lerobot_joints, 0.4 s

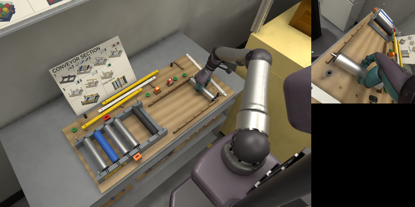R joints 54 83 29 52 -7 71 -130, 503 -303 45, 0 -9 -100, -1 100 -9, 34, tips 15 23 125, 24 72 126, 6 72 126, -10 41 57, -22 41 52. Torso joints 878. Base. Camera 8 420 1130, 44 -33 -83, -61 -79 -1
{"j1.pos": 53.6, "j2.pos": 83.2, "j3.pos": 29.1, "j4.pos": 51.8, "j5.pos": -7.1, "j6.pos": 70.7, "j7.pos": -130.5, "grip.pos": 35, "thumb_x.pos": 15.0, "thumb_y.pos": 23.0, "thumb_z.pos": 124.6, "index_x.pos": 23.8, "index_y.pos": 71.7, "index_z.pos": 125.7, "middle_x.pos": 6.1, "middle_y.pos": 71.8, "middle_z.pos": 125.6, "ring_x.pos": -9.7, "ring_y.pos": 41.0, "ring_z.pos": 56.9, "little_x.pos": -21.6, "little_y.pos": 40.9, "little_z.pos": 51.6, "t1.pos": 878.0, "forward.pos": 0.0, "left.pos": 0.0, "turn_left.pos": 0.0}

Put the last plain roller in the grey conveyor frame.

{"j1.pos": 54.4, "j2.pos": 74.6, "j3.pos": 30.8, "j4.pos": 60.7, "j5.pos": -5.3, "j6.pos": 70.8, "j7.pos": -127.0, "grip.pos": 19, "thumb_x.pos": 17.0, "thumb_y.pos": 48.3, "thumb_z.pos": 117.5, "index_x.pos": 22.2, "index_y.pos": 57.7, "index_z.pos": 122.6, "middle_x.pos": 6.1, "middle_y.pos": 59.8, "middle_z.pos": 121.6, "ring_x.pos": -10.7, "ring_y.pos": 43.2, "ring_z.pos": 55.7, "little_x.pos": -21.3, "little_y.pos": 40.9, "little_z.pos": 51.3, "t1.pos": 878.1, "forward.pos": -0.1, "left.pos": 0.2, "turn_left.pos": 0.0}
